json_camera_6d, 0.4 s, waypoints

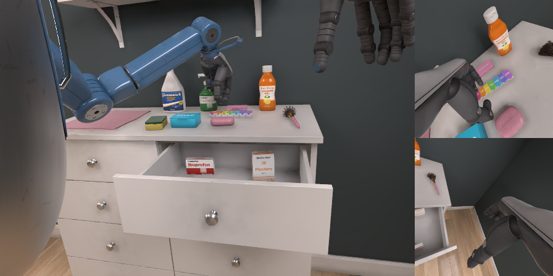R 267 -150 525, 7 95 31, 86 -22 47, 136, tips 21 -15 175, 30 148 177, 6 149 178, -18 150 173, -40 147 146. L 62 -139 1086, 3 98 20, -31 21 -93, 30, tips 22 -30 159, 23 -102 158, 9 -62 105, -14 -57 94, -30 -55 85. Camera 454, -7 -95 -32
{"right": {"position": [0.267, -0.150, 0.525], "rotation": [-0.509, -0.236, 0.828, 0.857, -0.220, 0.465], "gripper": 0.136, "thumb": [0.021, -0.015, 0.175], "index": [0.030, 0.148, 0.177], "middle": [0.006, 0.149, 0.178], "ring": [-0.018, 0.150, 0.173], "little": [-0.040, 0.147, 0.146]}, "left": {"position": [0.062, -0.139, 1.086], "rotation": [0.951, 0.031, -0.308, -0.307, 0.205, -0.929], "gripper": 0.030, "thumb": [0.022, -0.030, 0.159], "index": [0.023, -0.102, 0.158], "middle": [0.009, -0.062, 0.105], "ring": [-0.014, -0.057, 0.094], "little": [-0.030, -0.055, 0.085]}}

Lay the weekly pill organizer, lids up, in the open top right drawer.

{"right": {"position": [0.267, -0.150, 0.525], "rotation": [-0.510, -0.235, 0.828, 0.857, -0.220, 0.465], "gripper": 0.136, "thumb": [0.021, -0.015, 0.175], "index": [0.030, 0.148, 0.177], "middle": [0.006, 0.149, 0.178], "ring": [-0.018, 0.150, 0.173], "little": [-0.040, 0.147, 0.146]}, "left": {"position": [0.076, -0.142, 1.112], "rotation": [0.950, 0.026, -0.311, -0.298, 0.369, -0.880], "gripper": 0.027, "thumb": [0.023, -0.033, 0.155], "index": [0.024, -0.101, 0.156], "middle": [0.009, -0.062, 0.106], "ring": [-0.015, -0.057, 0.094], "little": [-0.030, -0.055, 0.085]}}
